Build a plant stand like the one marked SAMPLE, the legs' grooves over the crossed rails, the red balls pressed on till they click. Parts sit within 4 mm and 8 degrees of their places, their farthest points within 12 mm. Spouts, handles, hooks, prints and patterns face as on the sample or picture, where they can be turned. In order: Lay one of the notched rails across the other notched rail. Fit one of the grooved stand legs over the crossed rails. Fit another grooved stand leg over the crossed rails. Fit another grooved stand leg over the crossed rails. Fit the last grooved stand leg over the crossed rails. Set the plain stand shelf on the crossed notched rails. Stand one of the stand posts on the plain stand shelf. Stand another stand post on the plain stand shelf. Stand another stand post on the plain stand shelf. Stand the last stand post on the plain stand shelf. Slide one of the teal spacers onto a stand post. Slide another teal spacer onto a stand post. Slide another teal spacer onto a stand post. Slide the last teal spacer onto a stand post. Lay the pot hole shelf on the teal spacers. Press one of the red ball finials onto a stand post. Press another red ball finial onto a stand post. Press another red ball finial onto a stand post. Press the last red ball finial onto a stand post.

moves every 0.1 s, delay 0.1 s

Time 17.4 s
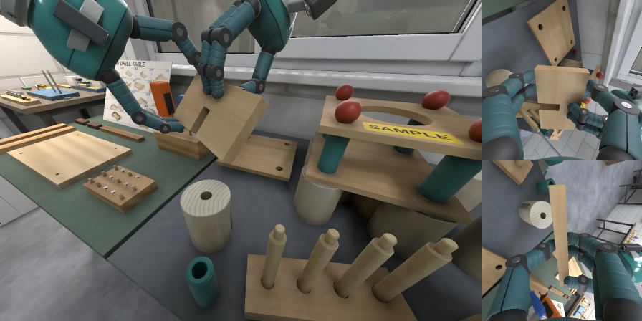C535 R496511309448576462442435451012t500485645i512514646m488514646e587479287 L482513315562564545552423537078t500548646i512453647m488452647e380458258 E500534

L493492495t500509500i500492500m500492500
L489489492m500494500e492486487
L487487491e492483484
L488489496498500503500
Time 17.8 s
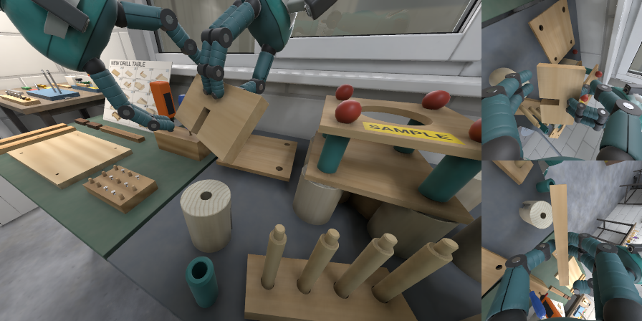C535 R496511309448576462442435451012t500485645i512514646m488514646e587479287 L479510313562564545552423538093t500555646i512446647m488445647e377455255 E500534

L491492502496500506500
L491496508493500509500
R500499500 L489495512491500512500
R501493500 L486493514489500516500
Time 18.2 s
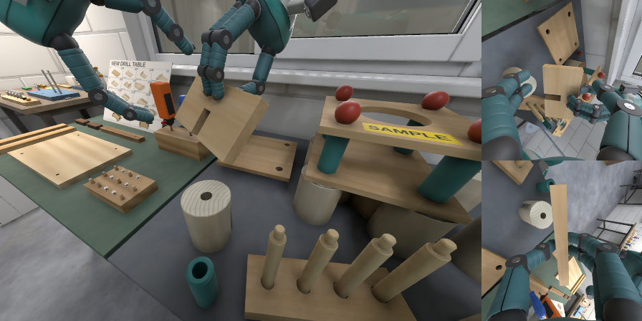C535 R496511309448576461442435451012t500485645i512514646m488514646e587479287 L474507314557571541558430542096t500557646i512444647m488445647e378449253 E500534

R502485500 L484493516487500519500
R505474500500500499500 L484492517486500520500
R510465500 L484493517486500519500
R523462498501501498500 L484493517487499519500
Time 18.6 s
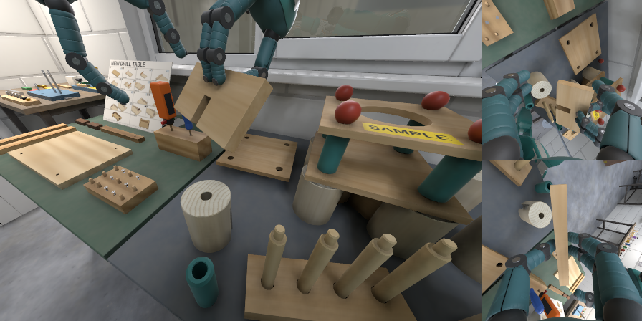C535 R497505309448577462441436451012t500485645i512514646m488514646e587476288 L467505320536590526573456553096t500557646i512444647m488445647e385443262 E500534

R536465497502502496500 L484494517488499519500
R549476496502502494500 L487495514489500517500
R556488496502502494500e538485482 L490496511491500513500
R560496496502502493500e541488478 L492497508494500509500
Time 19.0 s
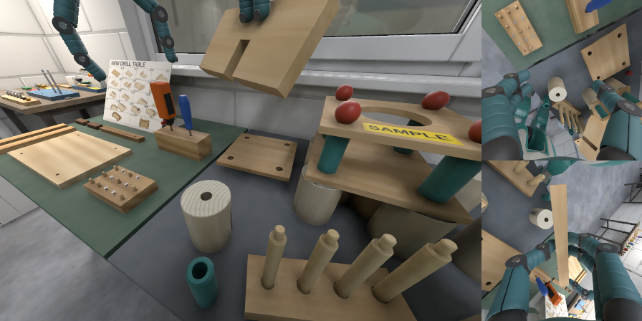C535 R512491308452580465437441451012t500485645i512514646m488514646e597467285 L459502326511599508580487558096t500557646i512444647m488445647e398440272 E500534

R560499496502503493500e539491476 L495497505496500506500e513494507
R560500495502503493500e536492474
R561499495503502493500e534490471 L499499501
R561500495503502493500e531490470
